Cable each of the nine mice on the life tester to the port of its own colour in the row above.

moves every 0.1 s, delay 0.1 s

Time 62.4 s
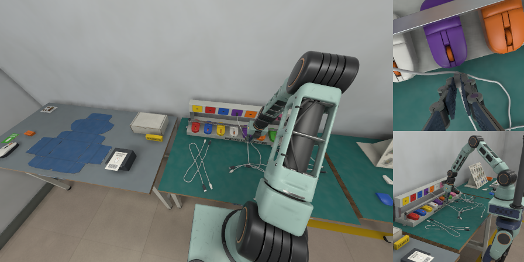C549 R588675382503598518599500483011e567536321

R501500508
R502500508501500500500
R502500510
R502500513502500499500
R503500515503500499500
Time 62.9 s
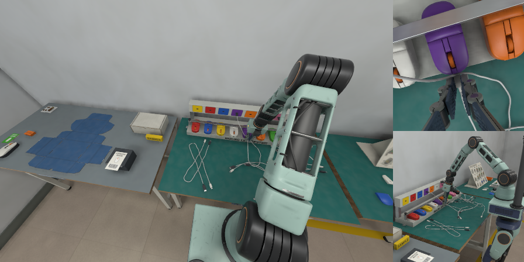C549 R588675384502599516599500483011e567538323

R503500517504500499500
hold
hold
R502500511
R501500507503499499500
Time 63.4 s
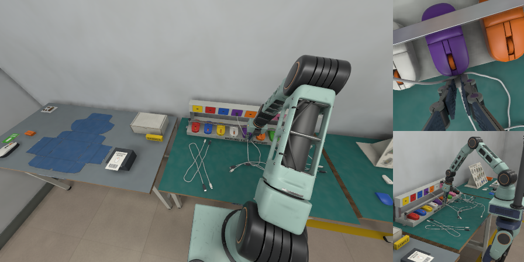C549 R588675385502599517599500483011e567538323

R501500502501499499500
R500500499
R500500498500500500500
hold
R500500499
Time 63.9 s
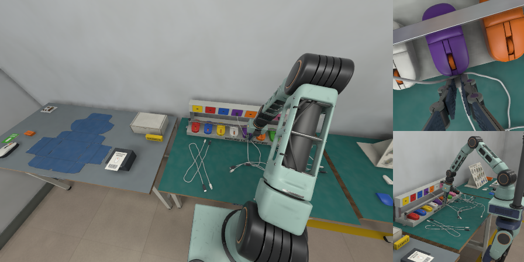C549 R588675384503598518599500483011e567537322

hold
R500500499500500500510
R500500499500500500506
R500500501
hold
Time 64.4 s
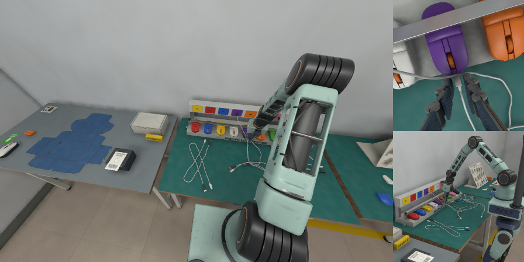C549 R588675384503598518599500483017e567537322

hold
R500500499
R500500497
hold
hold
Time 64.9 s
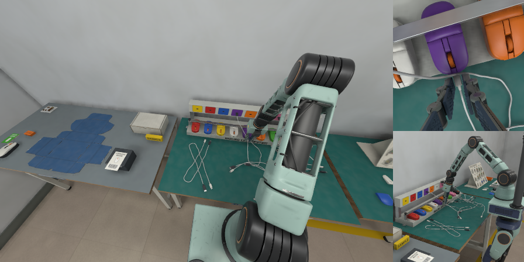C549 R588675383503598518599500483017e567537322

hold
R500500500500500500483
hold
hold
hold
hold
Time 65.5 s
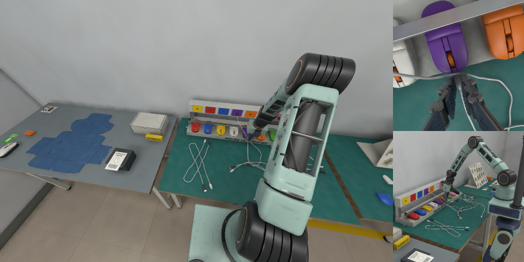C549 R588676383503598518599500483011e567537321

hold
R500500501
R501500504
R501500506501500500500
R502500509502500499500
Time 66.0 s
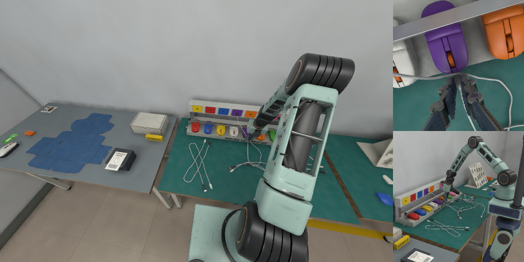C549 R588675384503599517599500483011e567537322

R502500512503500499500
R502500513
R503500514
hold
R502500512
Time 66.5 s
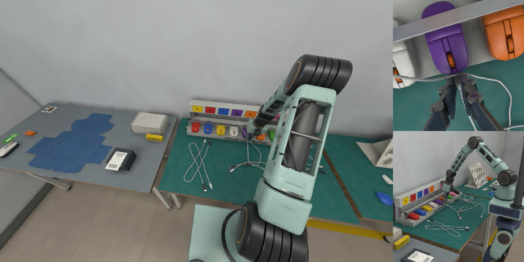C549 R588675385502599517599500484011e567538323

R501500508503500499500
R501500504502500499500
R500500500501500500500
R500500498500500500500
hold
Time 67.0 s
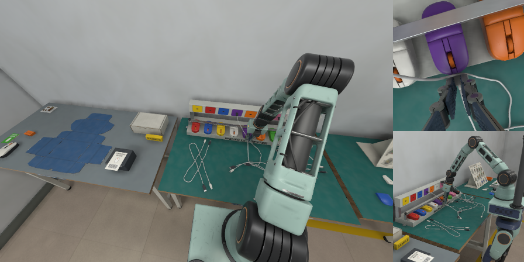C549 R588676383503598518599500484011e567537321

hold
R500500498500500500511
hold
hold
hold
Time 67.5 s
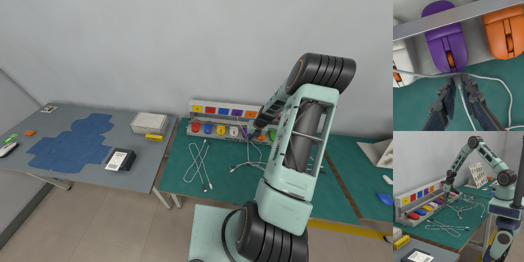C549 R588676383503598518599500484022e567537321

R499497500
R499491498
R497483494
R493477489499501500500
R484479481
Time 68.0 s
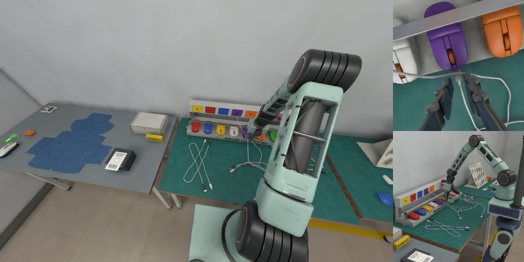C549 R587670381503598518599500484022e564531318

R472487472500501500500
R462494471500502500500
R453498477
R448502491499502500500
R445505506499503500500
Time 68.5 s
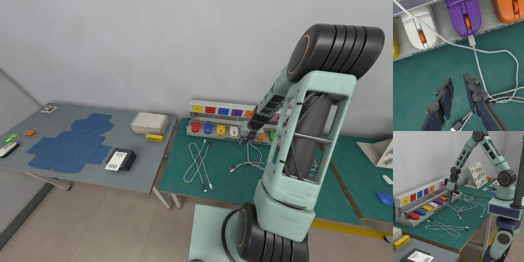C549 R568665369504598518598500481022e550522313

R444506518
R444508523499502500500
R445509525500502500500
R446508526500502500500
R449508524500502501500
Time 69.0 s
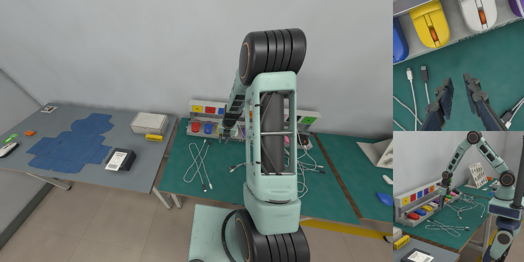C549 R538669380505598517597499476022e527528320

R452510522500502501500e464519508
R459514519501502500500e467521509
R469519514501501500500e477521510
R483520508
R494518503500501501500
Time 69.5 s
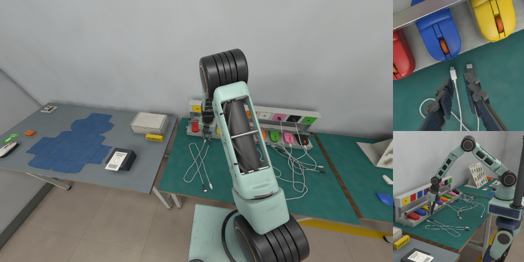C549 R517677390505598517596499473022e513539325

R499512501
R500505500
hold
hold
hold
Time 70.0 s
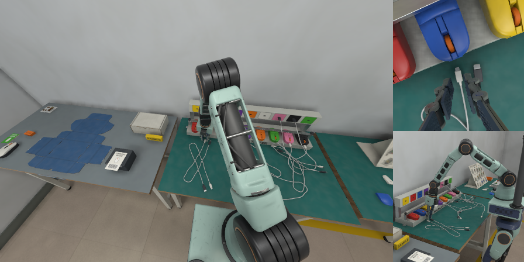C549 R516681390504599517596500473022e513541326

R501504501500502500500
R501509502500503500500
R501513502500503500500
R501513501
R501512501
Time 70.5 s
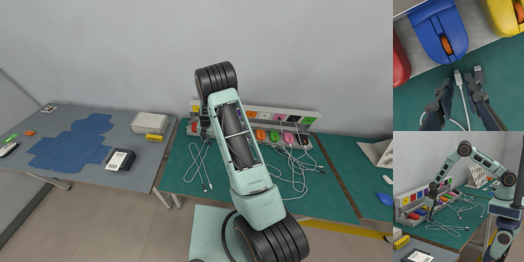C549 R516685391505599516595500469022e512545328

R500510500
R500506500
R500507500500501500478
hold
R500507500500500500500
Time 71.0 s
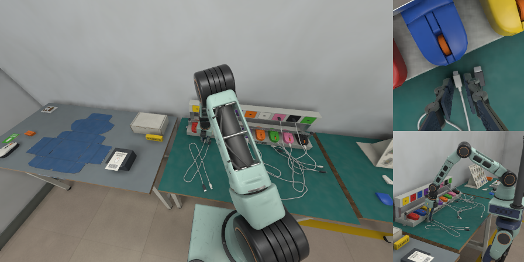C549 R517687391506599516595500468016e511546330

hold
hold
hold
hold
hold
R497499501
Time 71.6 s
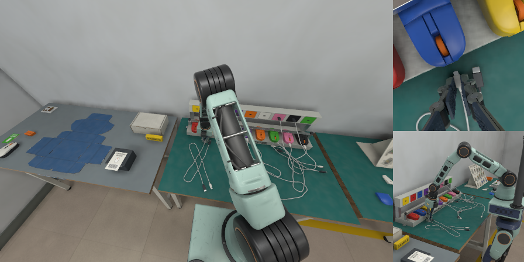C549 R517687391506598516595500468011e511546330

R496490501
R494475499500499500500
R488465497500497500500
R471470495499494500500
R456480494498492500500
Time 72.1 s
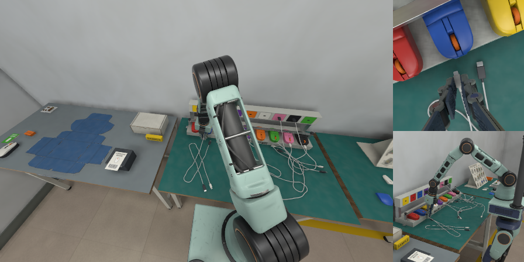C549 R509675390504599516596500473011e509538323

R456491500498492500500
R466501506499493500500
R483508510499495501500
R495510511
R501507507
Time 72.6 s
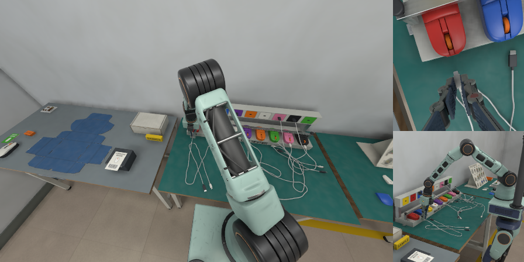C549 R495675393503599514599500483011e503542323

hold
R500500500501500500500
hold
hold
R502499503
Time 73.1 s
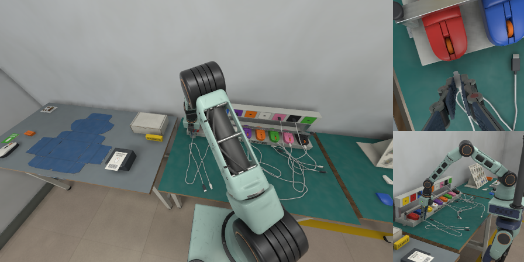C549 R495676393502599515599500483011e503543323

R504498507
R504499508
R503499508
R502499508
R502500507
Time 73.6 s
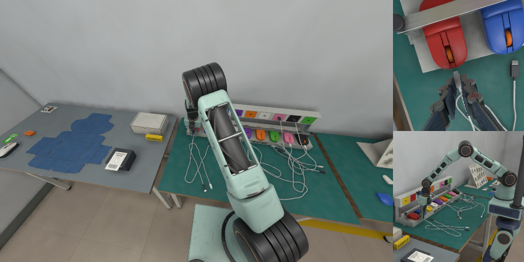C549 R497675398502599515599500483011e505544325

R501500507
R501499508501500500500
R502500510502500500500
R502500512503500500500
R502500513
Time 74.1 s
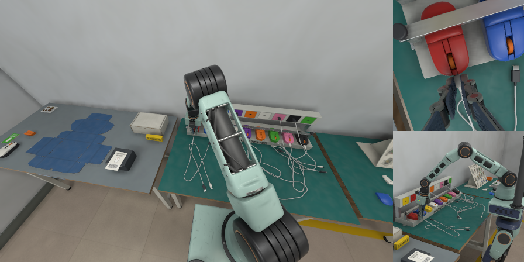C549 R497675400502599515599500483011e506546327

R502499514503500499500
R502499515
R502500514
R502500510
R501500506503500501500
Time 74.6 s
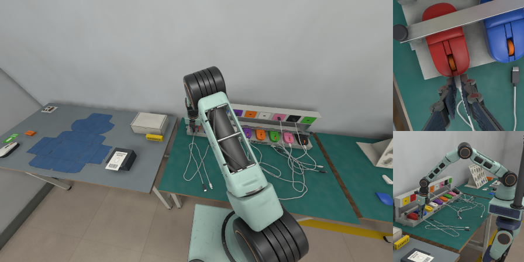C549 R497675401503599515599499484011e505546327

R500499502501500501500
R500499499
R500500498500501500500
hold
hold
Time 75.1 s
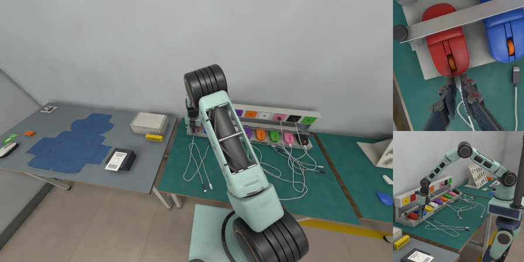C549 R497675400502599515599500483011e505545326

R500500498500500500511
hold
hold
hold
R500499500
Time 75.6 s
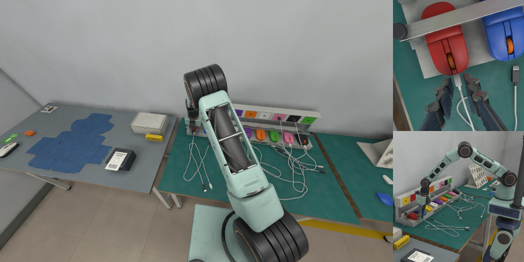C549 R497675399502599515599500483022e505545326

R500494499
R500487496500500500505
R500480490
R500476482500501500500
R503482469499504500500
